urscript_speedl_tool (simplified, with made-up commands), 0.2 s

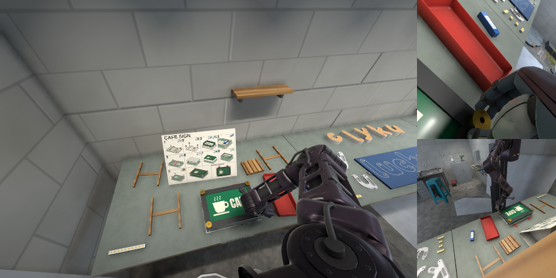R 245 711 278, 0 100 -1, 96 0 26, 19, tips 13 23 105, 21 54 105, 4 54 105, -9 36 47, -18 35 43. Base. Head -28 42. Camera 1608, 0 67 74, 100 0 0

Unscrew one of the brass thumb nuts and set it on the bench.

speedl(in_tool([0.002, -0.004, -0.001, -0.02, 0.03, -1.24]), a=5)
rq_move(243)
set_thumb([0.005, -0.054, 0.015])
set_index([0.008, 0.026, 0.009])
set_middle([-0.001, 0.027, 0.010])
set_ring([0.000, 0.000, 0.000])
set_little([0.000, 0.000, 0.000])
set_base([0.000, 0.000, 0.00])
set_head([0.00, 0.00])
